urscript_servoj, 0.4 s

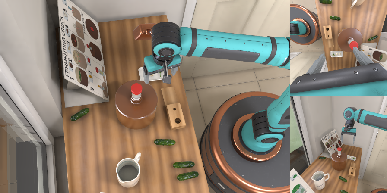R joints 0 -2 84 0 98 70, 621 1 1138, 0 0 -100, 94 34 1, 90. Camera 711 583 2224, -3 -42 -91, -100 0 4
servoj([-0.0013, -0.0392, 1.4583, 0.0024, 1.7157, 1.2217])
rq_move(47)

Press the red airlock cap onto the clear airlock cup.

servoj([-0.0016, -0.0458, 1.4565, 0.0026, 1.7282, 1.2213])
